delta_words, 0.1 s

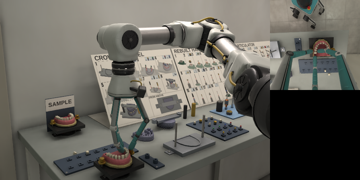R -25 349 733, 2 100 -2, -100 2 -7, 20, tips 0 -16 199, 15 8 199, -14 8 199. Base. Camera 417, 0 25 97, 100 -1 0

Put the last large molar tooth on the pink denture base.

R left 2 up 5 away 1 cw 1 close 1t500500500i500500500m500500500 B500500500
